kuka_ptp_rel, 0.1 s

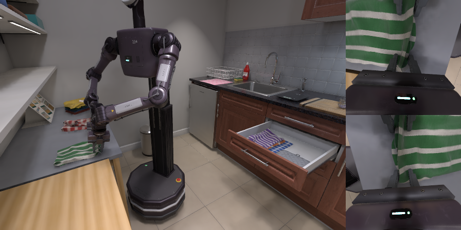R joints 12 48 -58 104 -30 -47 32, 375 -155 799, 31 12 -94, 85 -48 21, 27. L joints 34 11 -63 68 -54 -41 -9, 433 -56 798, 7 -28 -96, -85 48 -21, 30. Torso joints 856. Base. Camera 881 760 1356, -77 -50 -39, -54 84 -2

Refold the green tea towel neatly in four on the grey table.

R: GRIP(26.4)
L: GRIP(29.5)
